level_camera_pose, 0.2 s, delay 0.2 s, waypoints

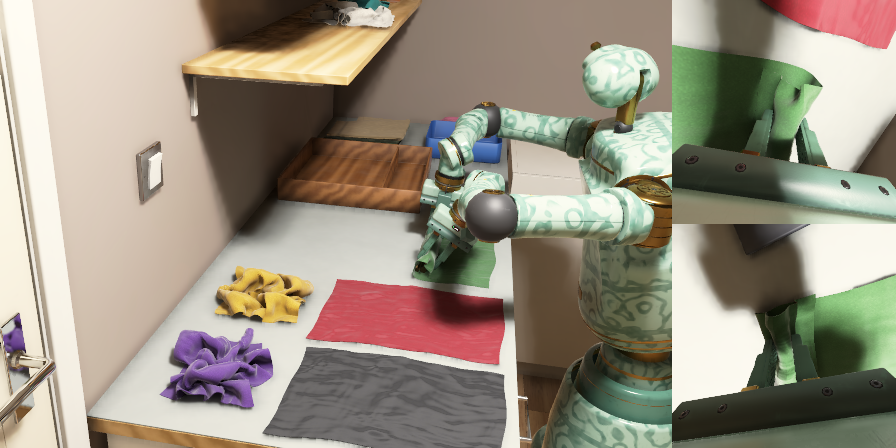R 269 709 1631, -12 99 3, 96 13 -23, 21. L 234 714 1486, -49 87 12, -84 -50 20, 29. Base. Camera 740, 1 39 92, 100 -3 0
R567677658488599503596513477021 L558679622451587512416450520029 B500500500

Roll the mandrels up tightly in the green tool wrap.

R567678658487599504596513476017 L558678622451587511416450520029
